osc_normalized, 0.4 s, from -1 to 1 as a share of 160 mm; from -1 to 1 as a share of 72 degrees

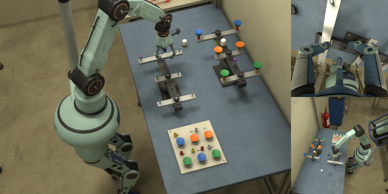R 394 201 151, 1 -1 -100, -18 -98 1, 52, tips 0 -34 146, 29 17 147, -30 17 147. Base. Camera 95 -1209 1597, 7 62 -78, 97 -23 -9

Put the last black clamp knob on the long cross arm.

[0.114, 0.678, -0.050, 0.000, 0.006, 0.261, 0.26, 0.000, 0.000, 0.000, 0.000, 0.000, 0.000, 0.000, 0.000, 0.000, 0.000, 0.000, 0.000]
